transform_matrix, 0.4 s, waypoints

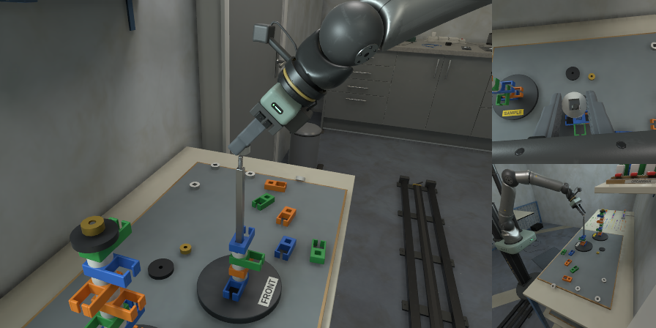R 663 243 335, 65 -1 -76, -2 -100 0, 28. Base. Camera 496 734 566, 27 -84 -46, -95 -32 2
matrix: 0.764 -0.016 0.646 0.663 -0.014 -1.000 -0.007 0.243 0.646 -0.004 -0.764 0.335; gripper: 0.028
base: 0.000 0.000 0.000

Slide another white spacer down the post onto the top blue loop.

matrix: 0.767 -0.032 0.640 0.665 -0.023 -0.999 -0.022 0.242 0.641 0.002 -0.768 0.205; gripper: 0.000
